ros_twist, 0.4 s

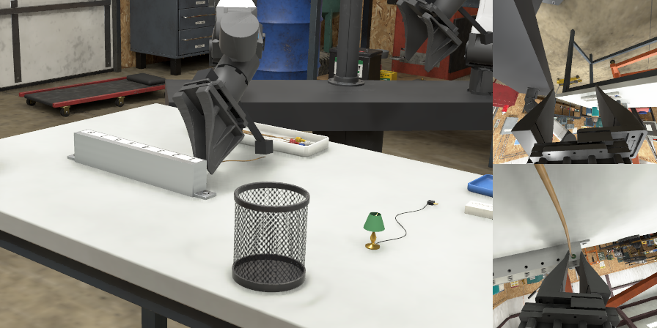R 717 -397 29, 71 -46 -54, 67 68 30, 20. L 270 68 109, 4 -62 -78, 97 21 -13, 75. Camera 1857 -494 389, -95 13 -30, 13 99 3

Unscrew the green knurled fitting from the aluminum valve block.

right_twist: {linear: {x: -0.009, y: 0.012, z: -0.011}, angular: {x: 0.39, y: -0.34, z: 0.02}}
right_gripper: {position: 0.020}
left_twist: {linear: {x: 0.000, y: 0.000, z: 0.000}, angular: {x: 0.00, y: 0.00, z: 0.00}}
left_gripper: {position: 0.075}
